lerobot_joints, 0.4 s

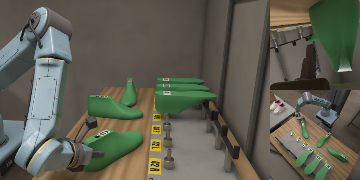R joints 8 51 -38 116 52 114 -18, 523 -121 61, 48 76 -44, -85 53 0, 72. Torso joints 477. Base. Camera 689 -705 433, -10 95 -29, 99 10 0
{"j1.pos": 7.8, "j2.pos": 51.1, "j3.pos": -38.3, "j4.pos": 115.9, "j5.pos": 51.7, "j6.pos": 113.9, "j7.pos": -18.4, "grip.pos": 100, "t1.pos": 477.4, "forward.pos": 0.0, "left.pos": 0.0, "turn_left.pos": 0.0}

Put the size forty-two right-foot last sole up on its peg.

{"j1.pos": 7.8, "j2.pos": 55.1, "j3.pos": -36.3, "j4.pos": 115.4, "j5.pos": 55.1, "j6.pos": 112.9, "j7.pos": -20.6, "grip.pos": 100, "t1.pos": 477.4, "forward.pos": 0.1, "left.pos": 0.1, "turn_left.pos": 0.0}
